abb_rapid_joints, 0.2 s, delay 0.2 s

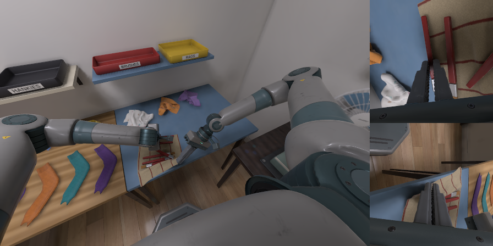R joints 85 56 -124 130 94 -22 -117, 378 -108 57, -11 71 -69, 18 70 69, 2. L joints 81 13 -113 113 34 -72 9, 579 -48 26, 54 -17 -83, -79 25 -56, 9. Torso joints 708. Base. Head -23 49. Camera 127 -32 650, 60 -25 -76, -38 -92 0
T_ROB_R: MoveAbsJ [84.8,55.8,-123.8,129.6,94.4,-22.2,-117.0], vmax, fine, tool0;
T_ROB_R: g_MoveTo 2.0;
T_ROB_L: MoveAbsJ [80.7,13.5,-113.2,112.9,34.5,-72.4,8.5], vmax, fine, tool0;
T_ROB_L: g_MoveTo 9.2;
Set_torso [707.9];
Set_base [0.0,0.0,0.0];
Set_head [-22.6,49.1];

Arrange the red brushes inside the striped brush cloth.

T_ROB_R: g_MoveTo 0.0;
T_ROB_L: MoveAbsJ [77.6,13.8,-115.2,115.4,22.2,-76.3,13.4], vmax, fine, tool0;
T_ROB_L: g_MoveTo 6.6;
